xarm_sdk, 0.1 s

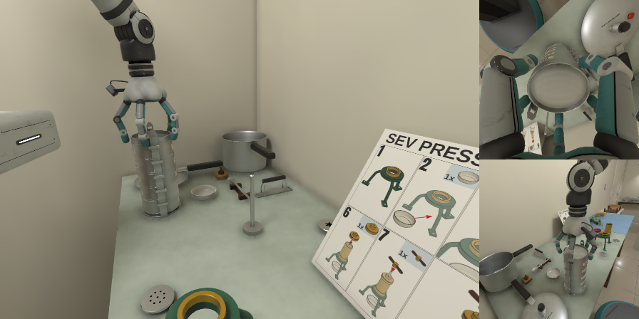R 296 375 222, 2 1 -100, 94 33 2, 110, tips 0 -65 147, 59 -20 147, 37 50 146, -37 50 146, -60 -20 147. Base. Camera 505 -295 373, 3 94 -33, 100 -4 -2
arm.set_servo_cartesian([295.9, 375.4, 221.8, 178.8, -0.2, 109.3])
arm.set_gripper_position(592)
arm.move_thumb(0.0, -65.3, 146.6)
arm.move_index(59.4, -19.8, 146.7)
arm.move_middle(36.6, 50.0, 146.4)
arm.move_ring(-36.6, 50.1, 146.4)
arm.move_little(-60.1, -20.4, 146.6)
base.move(0.0, 0.0, 0.0)

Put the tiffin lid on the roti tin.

arm.set_servo_cartesian([295.9, 375.4, 221.6, 178.7, -0.2, 109.3])
arm.set_gripper_position(664)
arm.move_thumb(0.0, -70.2, 146.6)
arm.move_index(70.4, -22.8, 145.7)
arm.move_middle(41.3, 56.8, 146.9)
arm.move_ring(-41.3, 56.9, 146.9)
arm.move_little(-66.1, -21.4, 146.6)
